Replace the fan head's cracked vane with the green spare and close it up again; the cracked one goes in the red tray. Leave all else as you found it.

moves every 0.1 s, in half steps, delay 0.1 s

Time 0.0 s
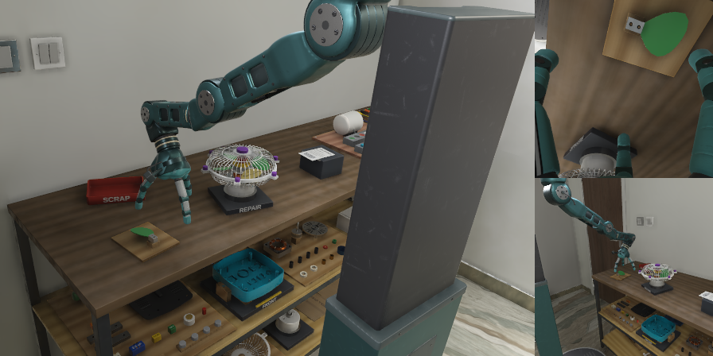C526 R446651514500600500440500580148t500416653i573542653m427542653e480568486

hold
R500500500499498502500t500506500i495497500m505497500
R497500501498494504500t500512500i490494500m510494500
R497500501497488505500t500511500i490494500m510494500
R495500502495480509500t500509500i491495500m509495500
R493500501495472513500t500506500i491495500m509495500
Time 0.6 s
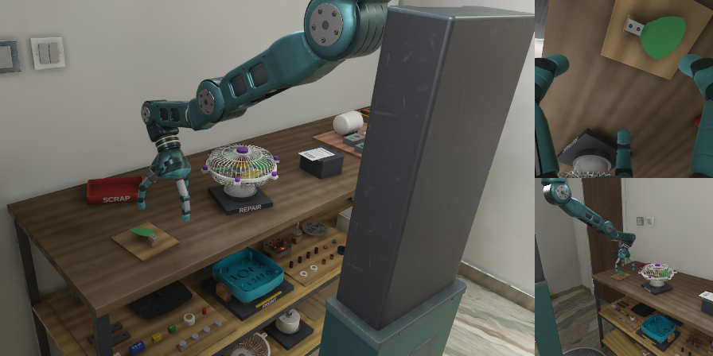C526 R446651514497600498434499576128t500428653i562536653m438536653e480568486

R490498502493464519500t500505500i491495500m509495500
R491500500493456523500t500505500i491495500m509495500
R487500503497448528500t500507500i491495500m509495500
R491502500502456523500t500508500i491495500m509495500
R494500499503478513500t500508500i490494500m510494500
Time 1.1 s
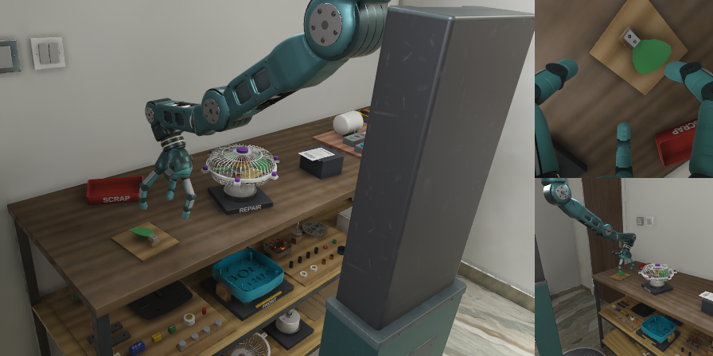C526 R442651514480597489412487546101t500437653i549529653m451529653e483572485

Rt500508500i490494500m510494500
Rt500508500i490494500m510494500
R500500500500500500500t500508500i490494500m510494500
Rt500509500i489494500m511494500
Rt500512500i489494500m511494500
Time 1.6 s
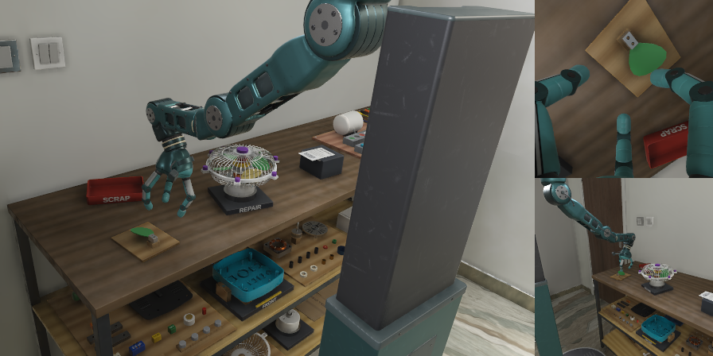C526 R442651514477597488410484541070t500450653i535520653m465520653e484575483

Rt500512500i489493500m511493500
Rt500513500i489493500m511493500
R500500500499498502500t500513499i490494499m510494499
R500502500500494504500t500513499i494497499m506497499
R501502498500490504500t500513500i496498500m504498500
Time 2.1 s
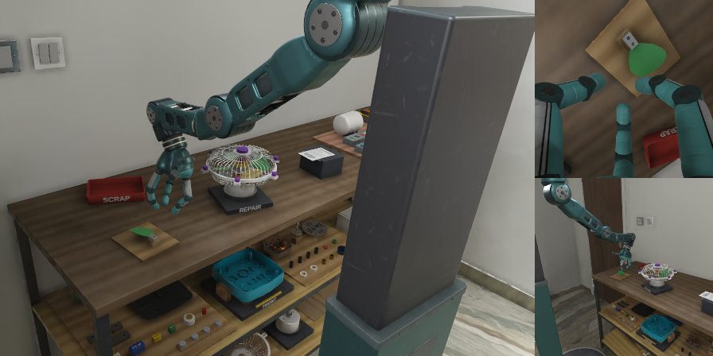C526 R442650514476596488410483540033t500469653i519511653m481511653e485575483

R501500498500486504500t500503499i494496498m506496498
R500500496501484507500t500513494i480488489m520488489
R500500496502480510500t500503500i501500500m499500500
R501500494502478510500t500510497i492495495m508495495
R502498492503474513500t500494503i510506505m490506505
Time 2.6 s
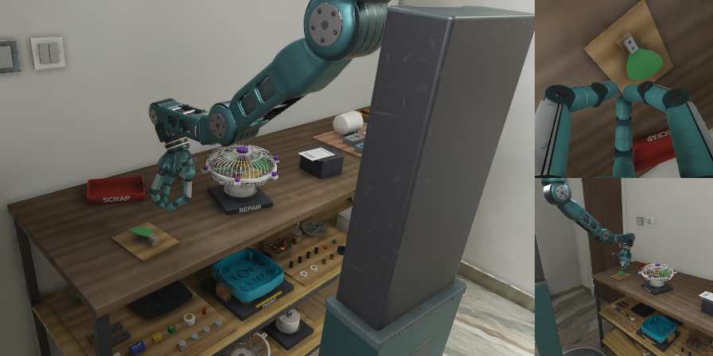C526 R442651513472595484406477526009t500483650i509505649m491505649e487578481

R503496490506470514500t500497502i507504503m493504503
R505494489508468515500
R507490486510466516500t500500501
R512484481513462518500
R514480478516460517500
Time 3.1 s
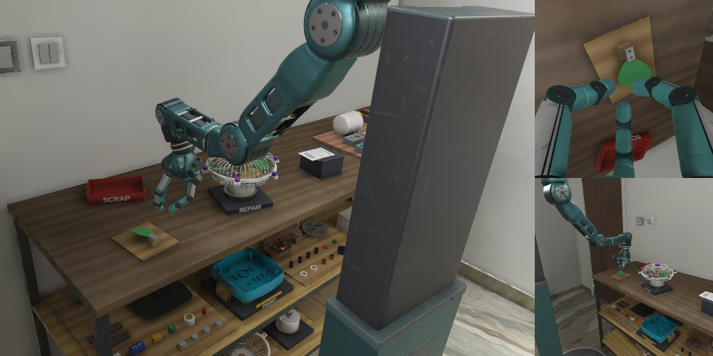C526 R443649510464591481407463496022t500480652i516509652m484509652e493587475

R517474475515458514500
R519470472516456513500
R520468470515454510500
R520466470517454506500
R522466471516452504500
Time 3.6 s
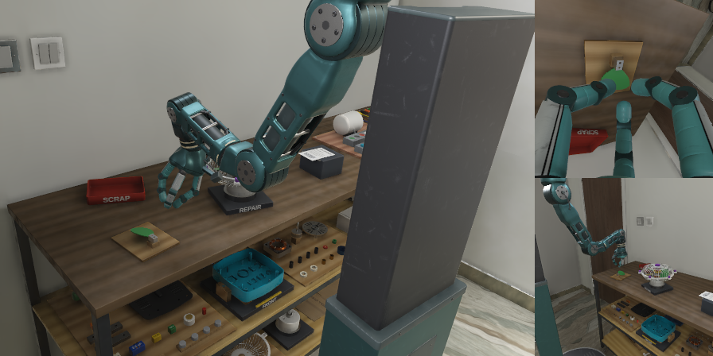C526 R448641503461590479422456455022t500481652i517510652m483510652e503596464

R523466469515452501500
R523464469516452499500
R521464468517450497500
R521464468518450496500
R520466470516452495500
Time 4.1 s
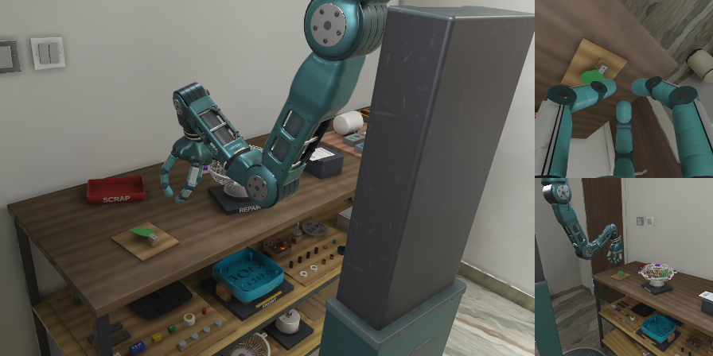C526 R454631495471593478452466419022t500481652i517510652m483510652e508600456

R519466472517454493500
R519468472515456492500
R519470472515458492500
R517472475515460492500
R516472477515462492500
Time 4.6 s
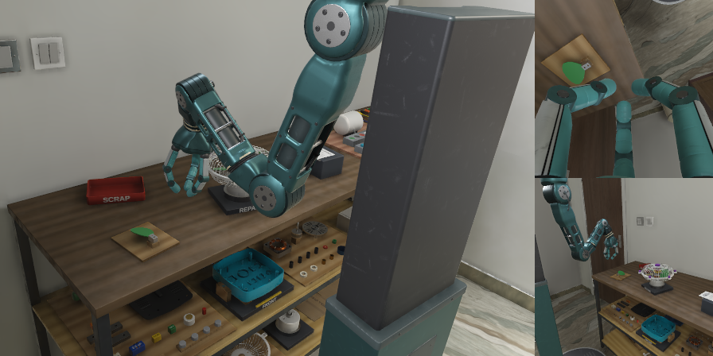C526 R460623487485598484487482402022t500481652i517510652m483510652e511602450

R515474479513466491500
R514478478513468491500
R512480481513470491500
R510482485510474494500
R509484487507478495500
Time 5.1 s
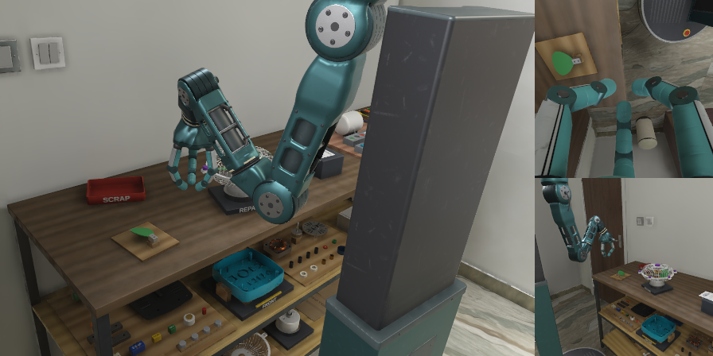C526 R464616482496600495517495402022t500481652i517510652m483510652e513603446

R508488488507484495500
R506492492506488496500
R504494493504490497500
hold
R501498498501498498500
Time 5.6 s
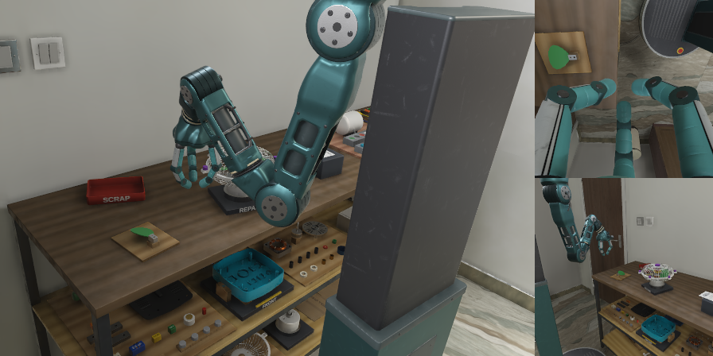C526 R466614480500600500529500404022t500481652i517510652m483510652e514603445

hold
hold
hold
B500500498
B500500492
B500500483
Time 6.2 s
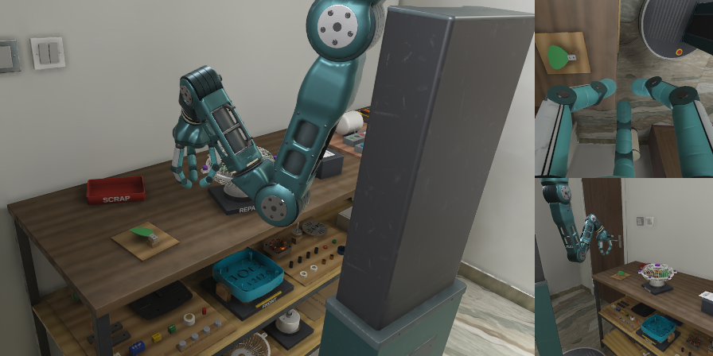C526 R466614480500600500529500404022t500481652i517510652m483510652e513603445

B500500474
B500500465
B500500458
R502500501 B500500450
B500500443
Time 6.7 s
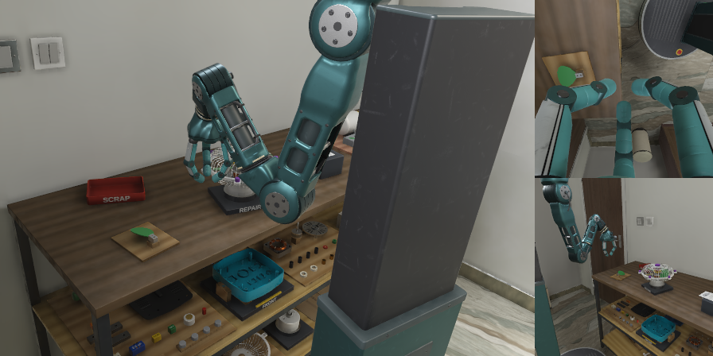C526 R475614490500600500516500401022t500481652i517510652m483510652e517603448

B500500436
B500500431
R502500501 B500500427
B500500423
B500500420
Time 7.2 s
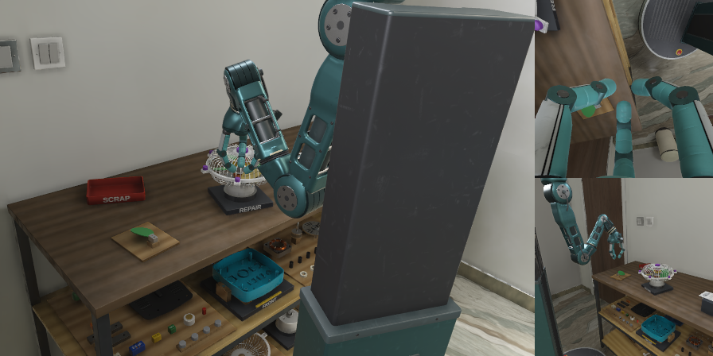C526 R493614504500600500493500400022t500481652i517510652m483510652e523603453

R500500500 B500500417
B500500416
B500500416
B500500417
B500500419
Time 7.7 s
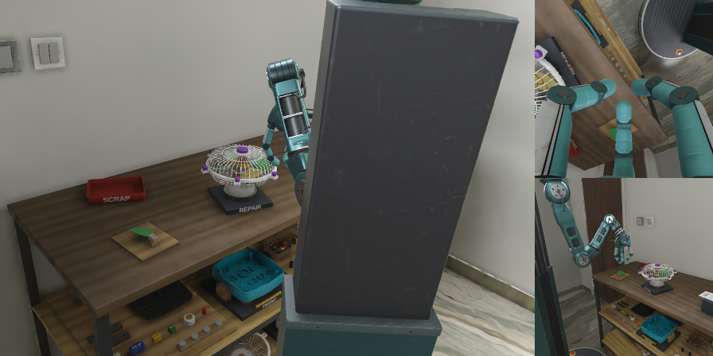C526 R521614515500600500463500407022t500481652i517510652m483510652e534603458

B500500421
B500500424
B500500429
B500500435
B500500441
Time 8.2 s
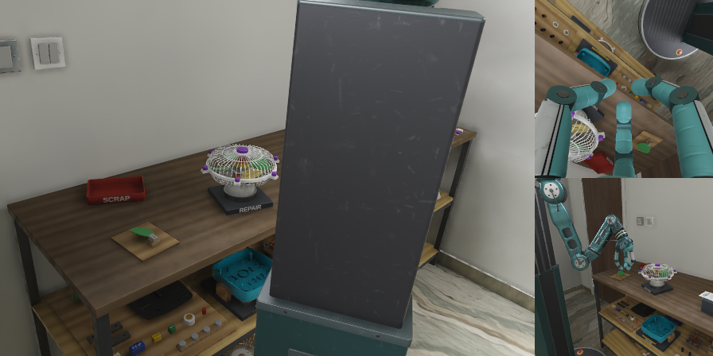C526 R548614517500600500438500421022t500481652i517510652m483510652e545603459

B500500447
B500500454
B500500462
R497500501 B500500471
B500500479
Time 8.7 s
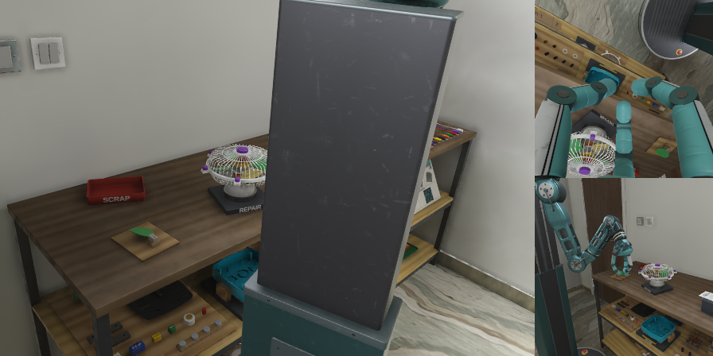C526 R565614515500600500426500433022t500481652i517510652m483510652e552603458

B500500488
B502500496
B510500500
B522500501
B536500501
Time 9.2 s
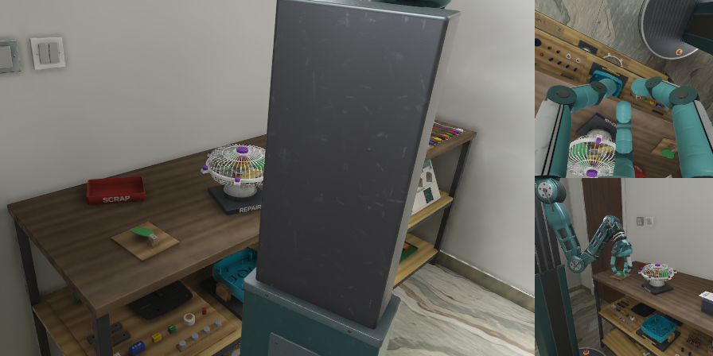C526 R568613516500600500423500436022t500481652i517510652m483510652e554603459

B547500501
B556500500
B562500500
B565500500
B563500500
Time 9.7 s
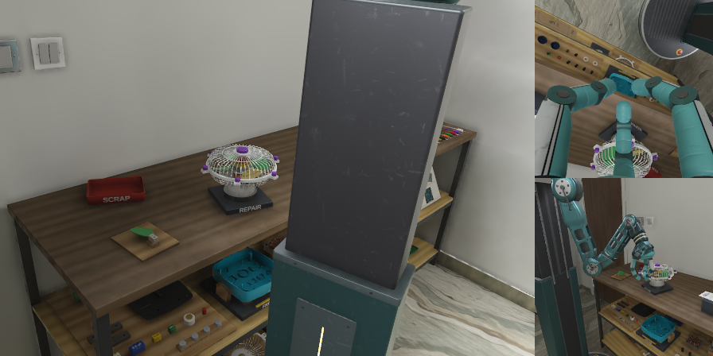C526 R582614541500600500424500436022t500481652i517510652m483510652e566603481

B559500500
B553500500
B544500500
B533500500
B520500500
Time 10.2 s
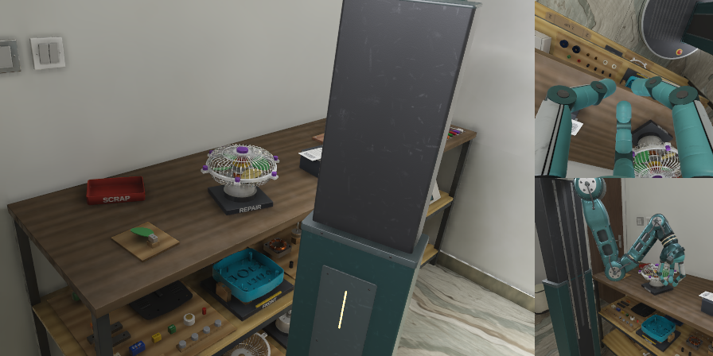C526 R597614566500600499424499436022t500481652i517510652m483510652e581603507

B507500501
B500500507
B499500517
B500500528
R500502504 B500500538
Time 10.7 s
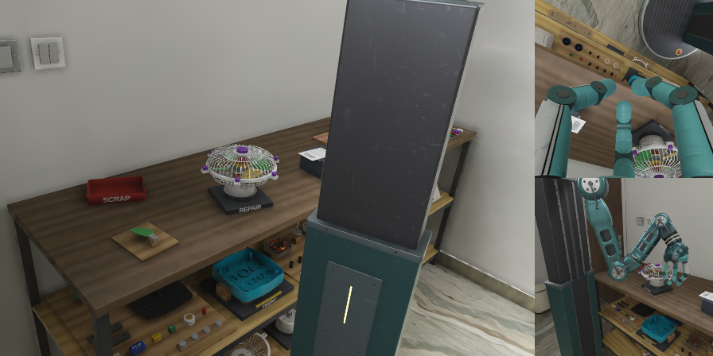C526 R595614568500600500426500433022t500481652i517510652m483510652e583603511

B500500548
R499500502 B500500556
B500500563
R497498496 B500500569
B500500575
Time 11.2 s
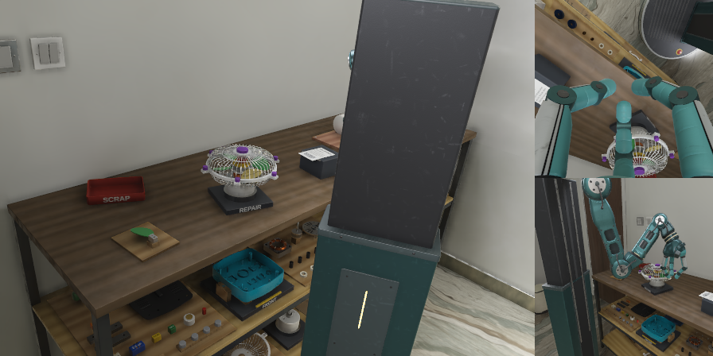C526 R576614571500600500440500420022t500481652i517510652m483510652e576603512

B500500578
B500500581
B500500581
R498500499 B500500581
B500500580
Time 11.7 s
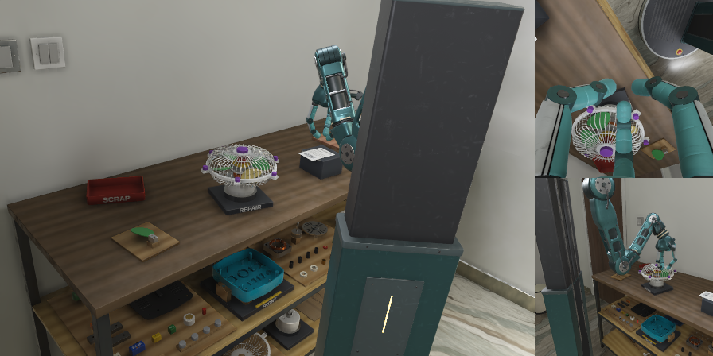C526 R548614568500600500466500406022t500481652i517510652m483510652e565603512

B500500576
B500500571
B500500565
B500500558
B500500550
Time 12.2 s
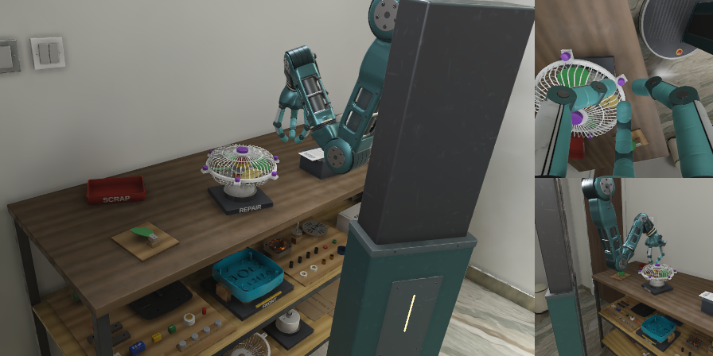C526 R524614558500600500492500400022t500481652i517510652m483510652e556603508

B500500540
R502500501 B500500531
B500500520
B500500510
R502500501
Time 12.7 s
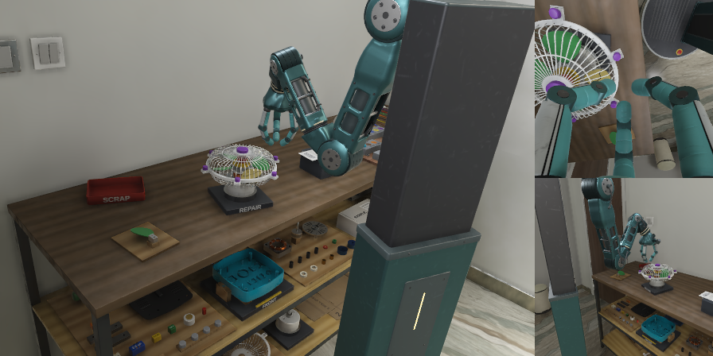C526 R514614551500600500504500400022t500481652i517510652m483510652e551603505

hold
hold
hold
R503520504
R504540509
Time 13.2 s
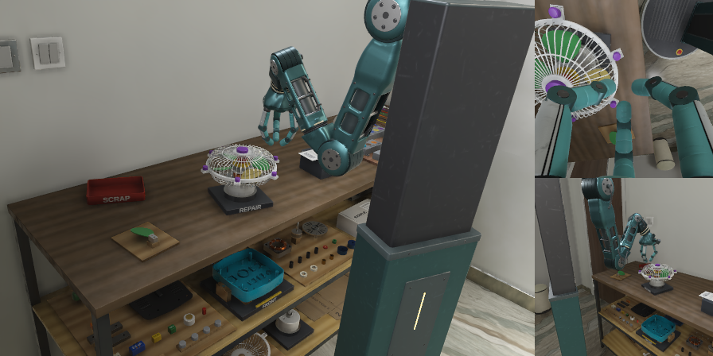C526 R514615551500600500504500400022t500481652i517510652m483510652e552604504

R506558514
R507568517
R507564513
R504550506
R501528503
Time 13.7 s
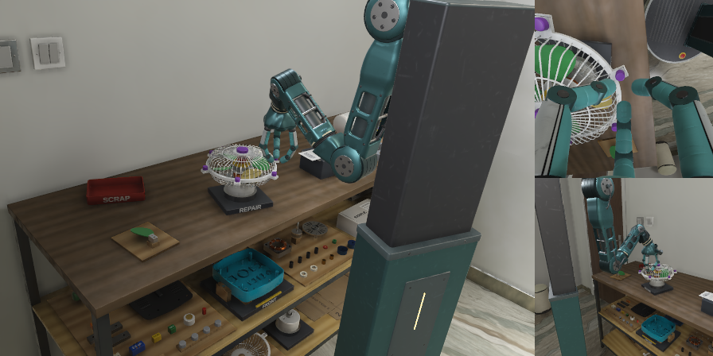C526 R516630554501600499504499400022t500481652i517510652m483510652e559605500

hold
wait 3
R500500500
R500506500
R500512500e501512498
R500512500e500516500
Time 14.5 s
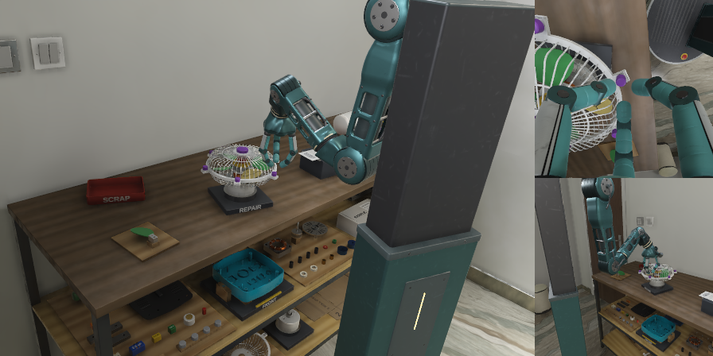C526 R516633555500600500504500400022t500481652i517510652m483510652e560605498

hold
hold
hold
hold
R498510499
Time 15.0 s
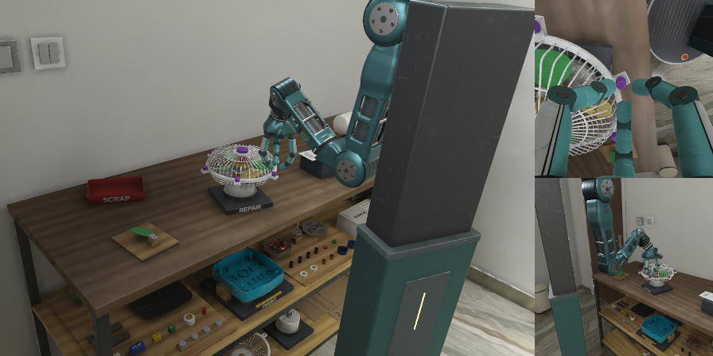C526 R516634555500600500504500400022t500481652i517510652m483510652e560607498

R496522500
R495526502
R496524503
R499520502
R500514500
